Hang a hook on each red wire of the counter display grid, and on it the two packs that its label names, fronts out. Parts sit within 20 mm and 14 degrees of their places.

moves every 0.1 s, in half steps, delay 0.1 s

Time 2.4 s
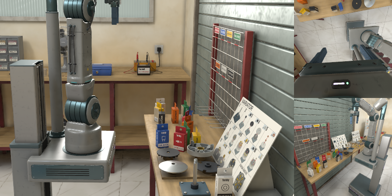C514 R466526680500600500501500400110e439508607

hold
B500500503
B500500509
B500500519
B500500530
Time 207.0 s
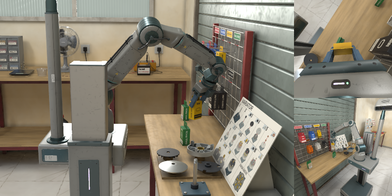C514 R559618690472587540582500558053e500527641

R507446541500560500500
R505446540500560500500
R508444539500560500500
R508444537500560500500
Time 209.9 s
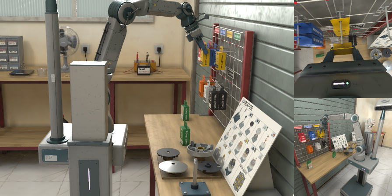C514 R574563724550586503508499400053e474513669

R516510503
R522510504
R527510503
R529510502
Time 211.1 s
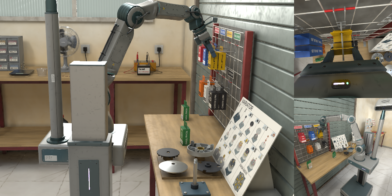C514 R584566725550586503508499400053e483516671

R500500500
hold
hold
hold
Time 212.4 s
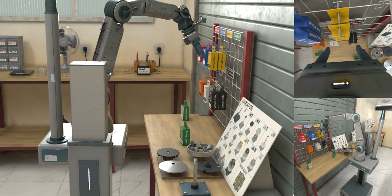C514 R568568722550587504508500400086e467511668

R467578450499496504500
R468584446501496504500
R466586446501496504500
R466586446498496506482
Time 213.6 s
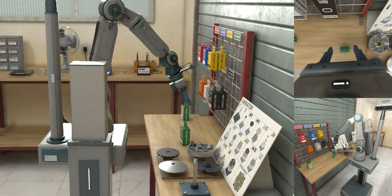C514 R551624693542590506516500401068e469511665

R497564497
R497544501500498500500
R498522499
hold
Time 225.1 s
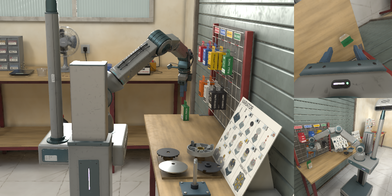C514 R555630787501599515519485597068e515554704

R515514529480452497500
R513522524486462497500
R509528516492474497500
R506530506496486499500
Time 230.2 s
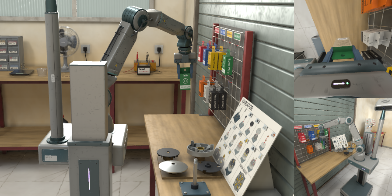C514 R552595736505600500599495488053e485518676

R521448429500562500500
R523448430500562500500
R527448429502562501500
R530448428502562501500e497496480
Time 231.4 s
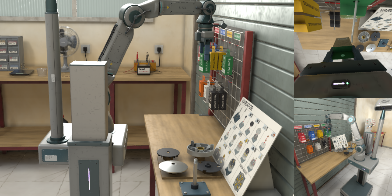C514 R570565693501600499514499401053e486517668

R522498493500508500500
R509498499500502500500
hold
hold
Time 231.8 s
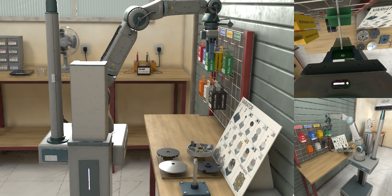C514 R574564691501600499507499400053e489519668

hold
R504498501
R509496503
R518500504
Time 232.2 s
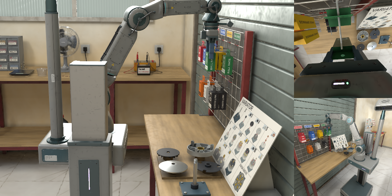C514 R574564691501600499508499400053e490519668

R523506502
R527510501
R529510502
R531510502
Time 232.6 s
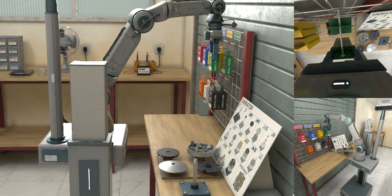C514 R580566692501600499508499400053e496522669

R531508502
R521504501
hold
hold
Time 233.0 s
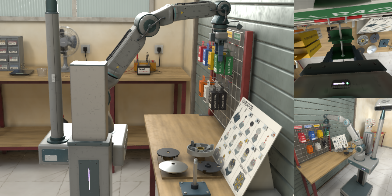C514 R584567692501600499508499400053e500525670

hold
hold
R500500500500502500533
R500500500
hold
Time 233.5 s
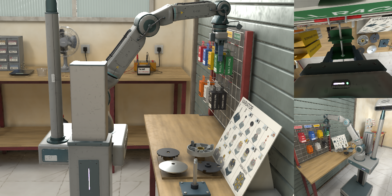C514 R584567692501600499507499400080e500525670

hold
hold
hold
R475496498
R451492495
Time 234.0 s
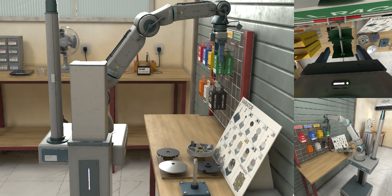C514 R584567692501600499507499400086e498524670

R425484495
R413484493
R409484494
R412484492
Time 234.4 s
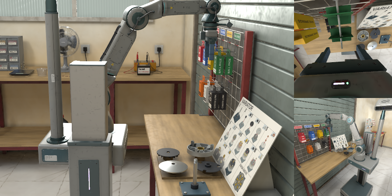C514 R568564691501600499507499400086e481515667

R430488494
R452492498
R477496500
R492498499
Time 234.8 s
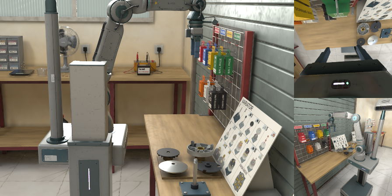C514 R555562690501600499507499400086e470511666

hold
hold
hold
hold
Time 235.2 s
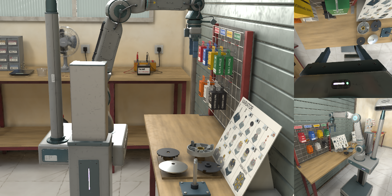C514 R555562690501600499507499400086e470511666

hold
hold
hold
hold
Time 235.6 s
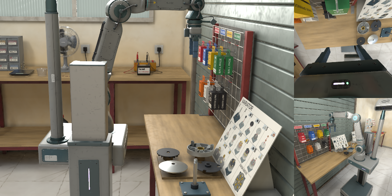C514 R555562690501600499507499400086e470511666

hold
hold
hold
hold
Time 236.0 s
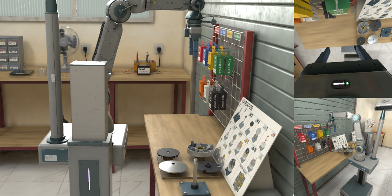C514 R555562690501600499507499400086e470511666

done
